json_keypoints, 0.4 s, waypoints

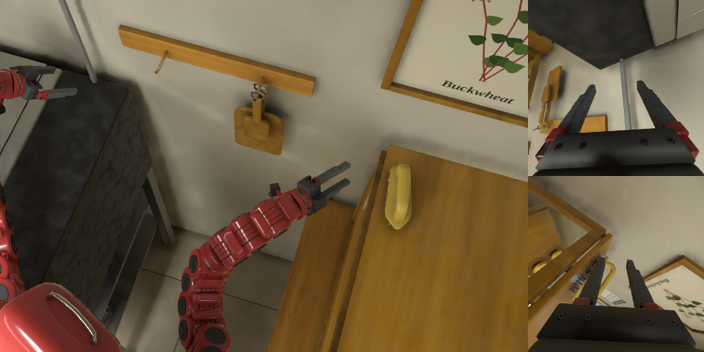R 717 -379 1441, 78 -56 -27, 45 21 87, 39. L 760 375 1426, 63 -34 -70, 47 88 0, 77. Camera 65 -344 2834, 39 10 -92, 29 -96 2
{"right": {"points": [623.4, -311.3, 1473.6, 703.9, -385.2, 1415.9, 730.5, -372.6, 1466.8]}, "left": {"points": [684.7, 415.3, 1510.5, 782.8, 418.0, 1425.8, 736.7, 332.1, 1425.9]}}

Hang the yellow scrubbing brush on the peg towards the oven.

{"right": {"points": [609.5, -361.1, 1467.1, 674.5, -456.1, 1422.3, 681.8, -460.4, 1480.5]}, "left": {"points": [684.8, 415.4, 1510.4, 782.8, 418.1, 1425.8, 736.7, 332.2, 1425.8]}}
